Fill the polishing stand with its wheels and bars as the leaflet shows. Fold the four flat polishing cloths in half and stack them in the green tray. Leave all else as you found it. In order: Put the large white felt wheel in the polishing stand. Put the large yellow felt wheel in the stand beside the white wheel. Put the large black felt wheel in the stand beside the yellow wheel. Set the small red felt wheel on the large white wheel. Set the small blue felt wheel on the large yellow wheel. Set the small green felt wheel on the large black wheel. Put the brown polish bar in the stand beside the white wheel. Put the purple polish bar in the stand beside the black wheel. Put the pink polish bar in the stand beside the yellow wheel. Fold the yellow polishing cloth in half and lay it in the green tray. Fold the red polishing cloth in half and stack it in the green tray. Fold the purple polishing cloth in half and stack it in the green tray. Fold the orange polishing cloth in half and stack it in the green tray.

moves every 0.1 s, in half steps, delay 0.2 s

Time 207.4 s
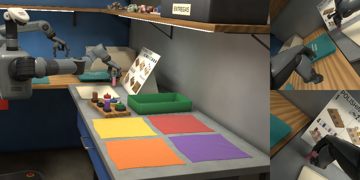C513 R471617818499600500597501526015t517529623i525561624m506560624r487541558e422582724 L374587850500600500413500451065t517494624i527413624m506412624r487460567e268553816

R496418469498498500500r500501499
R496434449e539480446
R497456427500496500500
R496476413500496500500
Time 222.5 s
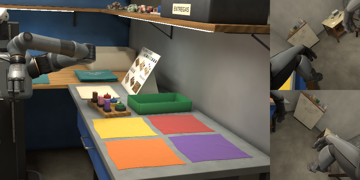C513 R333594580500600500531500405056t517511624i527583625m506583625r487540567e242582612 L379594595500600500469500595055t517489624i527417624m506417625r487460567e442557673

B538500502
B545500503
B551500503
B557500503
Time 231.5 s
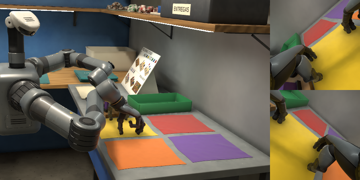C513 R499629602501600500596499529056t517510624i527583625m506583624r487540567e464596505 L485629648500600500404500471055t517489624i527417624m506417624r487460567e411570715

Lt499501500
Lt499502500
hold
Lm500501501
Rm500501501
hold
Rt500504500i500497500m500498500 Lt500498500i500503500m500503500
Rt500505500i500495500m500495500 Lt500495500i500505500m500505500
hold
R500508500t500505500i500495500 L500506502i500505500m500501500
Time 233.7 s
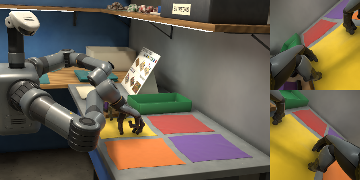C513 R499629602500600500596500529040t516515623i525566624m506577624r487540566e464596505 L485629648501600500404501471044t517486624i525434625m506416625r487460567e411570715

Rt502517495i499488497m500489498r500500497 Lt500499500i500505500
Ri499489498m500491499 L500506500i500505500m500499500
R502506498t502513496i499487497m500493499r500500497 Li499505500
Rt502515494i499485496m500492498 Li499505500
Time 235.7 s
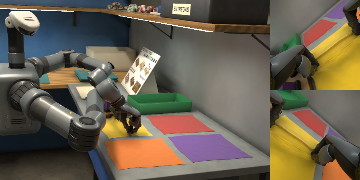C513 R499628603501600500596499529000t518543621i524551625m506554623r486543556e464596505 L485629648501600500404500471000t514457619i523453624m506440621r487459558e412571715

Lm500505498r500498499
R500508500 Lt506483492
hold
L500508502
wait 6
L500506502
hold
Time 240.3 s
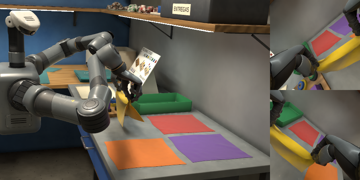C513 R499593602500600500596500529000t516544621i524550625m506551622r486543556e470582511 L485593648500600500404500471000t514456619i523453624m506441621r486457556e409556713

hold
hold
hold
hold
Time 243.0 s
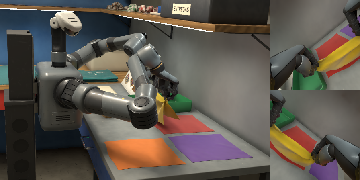C513 R539594617500600500596500530000t516544621i524550625m506551622r486543556e510582526 L525594662500600500404500471000t514456619i523453624m506441621r486457556e449557727

hold
hold
hold
hold
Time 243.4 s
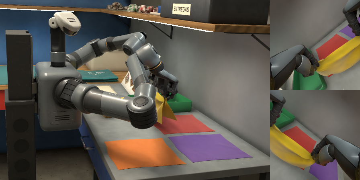C513 R538593617500600500596500529000t516544621i524550625m506551622r486543556e510582525 L524593662500600501404500471000t514456619i523453624m506441621r486457556e449556727

hold
hold
hold
hold
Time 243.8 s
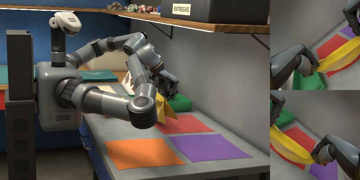C513 R538593617500600500596500529000t516544621i524550625m506551622r486543556e510582525 L524593662500600500404500471000t514456619i523453624m506441621r486457556e449557727

hold
hold
hold
hold
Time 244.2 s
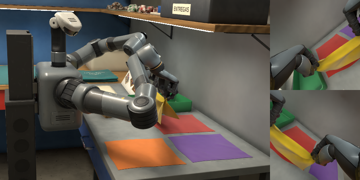C513 R538593617500600500596500529000t516544621i524550625m506551622r486543556e510582525 L525593662500600500404500471000t514456619i523453624m506441621r486457556e449557727

hold
hold
hold
hold
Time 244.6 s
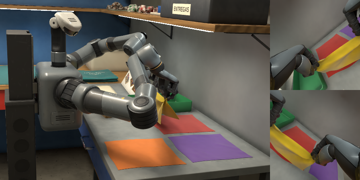C513 R538593617500600500596500529000t516544621i524550625m506551622r486543556e510582525 L525593662500600500404500471000t514456619i523453624m506441621r486457556e449557727

hold
hold
hold
hold
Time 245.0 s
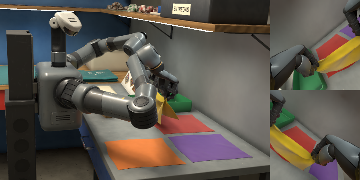C513 R538593617500600500596500529000t516544621i524550625m506551622r486543556e510582525 L525593662500600500404500471000t514456619i523453624m506441621r486457556e449557727

hold
hold
hold
hold
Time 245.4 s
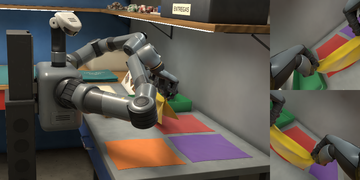C513 R538593617500600500596500529000t516544621i524550625m506551622r486543556e510582525 L525593662500600500404500471000t514456619i523453624m506441621r486457556e449557727

hold
hold
R507498511500496496500 L497498508498494498500
R514494522499490494500 L494494515497490494500
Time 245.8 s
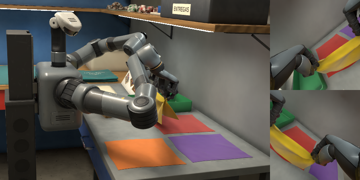C513 R538593617500600500596500529000t516544621i524550625m506551622r486543556e510582525 L525593662500600500404500471000t514456619i523453624m506441621r486457556e449557727

R520492535499484490500 L489490523497486492500
R523488543499480488500 L489490529499482490500
R527488547500478486500 L486490531499480490500
R528488552500476486500 L486488531497478490500
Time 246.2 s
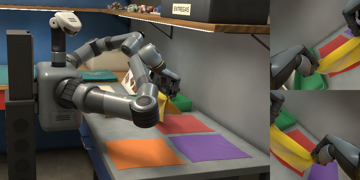C513 R542592622506600500592495538000t516544621i524550625m506551622r486543556e512582528 L523592666505600499407504463000t514456619i523453624m506441621r486457556e446556729

R528490556500476486500 L486488531497478490500
R525490557502476486500 L488490531499478490500
R523492557504476486500 L488492531501478490500
R523492557504476486500 L487492529501478490500
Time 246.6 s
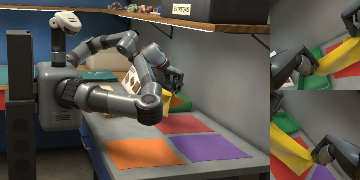C513 R548589634516599501583486554000t516544621i524550625m506551622r486543556e515583536 L521589672513599499415511448000t514456619i523453624m506441621r486457556e440555731

R523492559504476486500 L489492529501478490500
R521492561504476486500t505523489m500492496 L489492529499478490500
R519496563503476488500 L489494529499478490500
R517496564503478488500 L489496529501478490500
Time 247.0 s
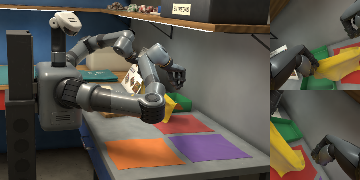C513 R553587647524597507570477567000t515545620i524550625m506549620r486543556e518584543 L518588679521598502426518435000t514456619i523453623m506441621r486457556e436554732

R517496564503478488500 L491498527501480492500
R515498564503478490500t505523488i499485492m500493496 L491498527501480492500
R512498566503478490500 L493500527501480492500
R512500568503476490500t504521490i499486493m500494497r500500499 L493500525501478492500
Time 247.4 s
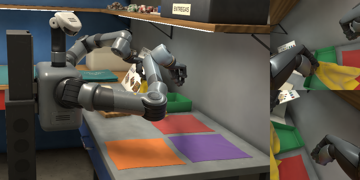C513 R557587661531594513556471578000t516544621i524550625m506549621r486543556e520584552 L516587685527596506439523424000t514456619i523453623m506441621r486457556e432553733

R510500568505476491500t503512494i499490495m500498499r500501498e503498539 L493500527501478492500
R508500567505478491500t501504498i499494497m500502501e503496543 L493500527501480492500
R506502569505480493500t500495501i500498500m500505503r500501498e501496544 L493502527501480492500
R506502571505478493500t500493501i500499500m500505503r500500501e500496550 L495502528501480492500
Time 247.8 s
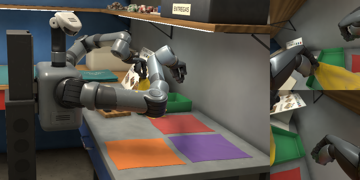C513 R560586677534592521539466586000t516546620i524552625m506550622r486544555e521584562 L515587691532594512453526416000t514456619i523453623m506441621r486457556e431553733

R506502571505478493500r500499503 L497502528503480492500
R504502571505478493500r500498505 L497502528503480494500
R499500572505480493500t500499500 L497502528503480494500
R497502572505480493500r500499503 L497502528501480494500
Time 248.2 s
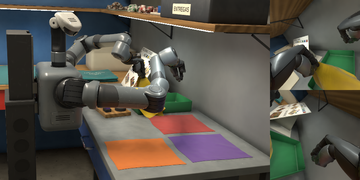C513 R561587693535589529523462590000t515539621i524550625m506555625r486543556e521583573 L514587698535592518468530410000t514456619i523453623m506441621r486457556e430554734

R497504572505478493500m500500499 L498502530501480492500
R497506572505478493500t500494501i500505501m500498500r500499507 L500504530503480492500
R493504574505480495500t501497501m500496500 L500506530503480494500e502492496
R491504573503480494500i500504501 L500506530501480494500e498486496
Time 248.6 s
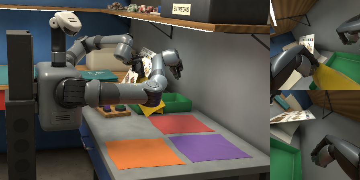C513 R561587707534587536508459591000t515538621i524549624m506556624r487541560e519581586 L513587703537590523481532407000t514456619i523454623m506441621r486457556e431554734

R492504566503482494500t501500501r500500502 L501504528501482494500e498488496
R493504558503484494500t500501501 L499504524503484494500e502492496
R495504544502488496500i500503501 L500504518502488496500e500492498
R494504530502492498500t500503500 L501502512500492498500e498492498
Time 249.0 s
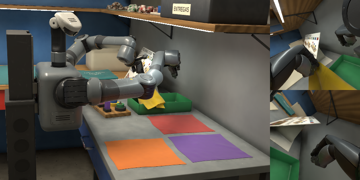C513 R559588724532584543491457590000t516535623i524549624m506552624r487540566e512578601 L513589711537588531498534406000t514456619i523454623m506441621r486457556e431552733

R496502514t501504500 L501500506
Rt501504501i500501500m500499500
Rt501504500 L500500500
Rt501504500
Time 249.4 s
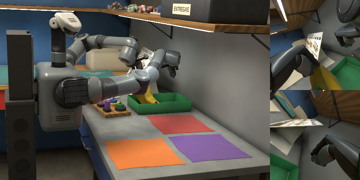C513 R558589730531583546486456589000t516537623i524551625m506552624r487540566e507575610 L513589714537587533504534406000t514456619i523454623m506441621r486457556e431551733

Rt501504499i500500499m500499500r500500499
Rr500500498
Rt501503499
Ri500501500
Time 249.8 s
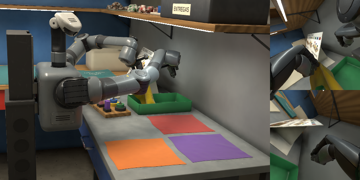C513 R558589730531583546486456589000t516539624i524549624m506551625r487540566e507575610 L513589714536587533503534406000t514456619i523454623m506441621r486457556e431551733

hold
Ri500501500
hold
hold
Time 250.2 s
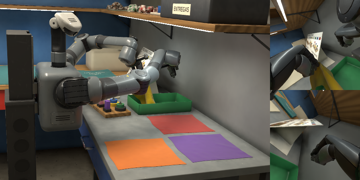C513 R558589730531583546486456589000t516538624i524549624m506550625r487540565e507575610 L513589714536587533503534406000t514456619i523454623m506441621r486457556e431551733

Rt500503499
Ri500502500
Rr500500499
hold
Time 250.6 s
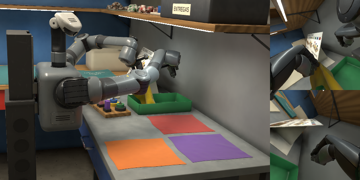C513 R558589730531583546486456589000t516538624i524549624m506550625r487540564e507575610 L513589714536587533503534406000t514456619i523454623m506441621r486457556e431551733

Rm500499499
hold
hold
Rt501504499
Ri500501500r500500499
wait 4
Ri500502500
Ri500502500
Ri500502500
Ri500502500
Ri500502500
Ri500502500
Rt501503499i500502500
Ri500502500
Ri500502500
Ri500502500
Ri500502500r500501499
Ri500502500
Ri500502500
Ri500502500
Ri500502500
Ri500502500
Ri500502500
Ri500502500
Ri500502500
Ri500502500
Rt500504498i500502500
Ri500502500
Ri500502500r500500499
R500498496t501502499i501506501m500501500 L500498498
R502498482500502504500t500489502i501514503m500514503r500499501 L499492494500502500500
R504498464499504508500t500470502i503531503m500529503r500499504 L495486487502504502500
R509496445497504512500t500461500i504540501m500539500r500499505 L494478483502506504500e497480494
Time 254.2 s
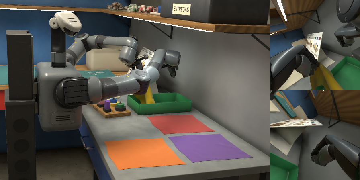C513 R558589730531583546486456589000t515538623i524549624m506550624r487541561e507576609 L513589714536587533503534406000t514456619i523454623m506441621r486457556e431551733

R510496431496506514500i503533499 L492474479502508504500e493470489
R509496427496508514500t501484498i502520497m500519498r500500502 L493470477502508504500e493468487
R507498428496506516500i501512496 L493472477502508504500e495472487
R509496429496506516500i501506497 L492472479502508504500e493472487
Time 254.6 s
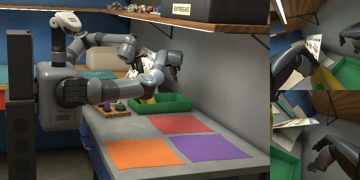C513 R559588719526586543493457590064t516504624i527583629m506586625r487540566e514578598 L512585710536588532499535406000t514456619i523454623m506441621r486457556e430547731

R509496429496506516500t501500500 L492474479503508506500e495474487
R509496429496508516500 L493472475503508506500e497478488
R509496429494508515500e511498443 L495474473502508504500e497476488
R508496430494506515500e509496445 L495476473502508504500e496474485
